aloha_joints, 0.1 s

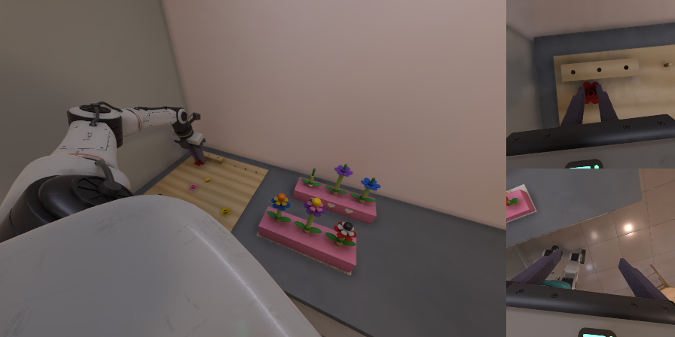R joints -29 130 54 112 128 -92 51, 366 -246 339, 0 0 -100, 0 -100 0, 128. L joints 39 86 -60 52 103 -56 -8, 360 774 32, 24 14 -96, 50 -87 -1, 25. Torso joints 392. Base. Head 51 40. Camera 124 66 551, 48 60 -64, 78 -63 0
[0.679, 1.501, -1.048, 0.902, 1.797, -0.971, -0.142, 0.19, -0.507, 2.272, 0.950, 1.955, 2.240, -1.601, 0.885, 1.00, 0.392, 0.000, 0.000, 0.000, 0.891, 0.693]

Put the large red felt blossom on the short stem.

[0.675, 1.500, -1.050, 0.903, 1.800, -0.965, -0.142, 0.16, -0.507, 2.271, 0.949, 1.955, 2.240, -1.601, 0.885, 1.00, 0.392, 0.000, 0.000, 0.000, 0.891, 0.693]
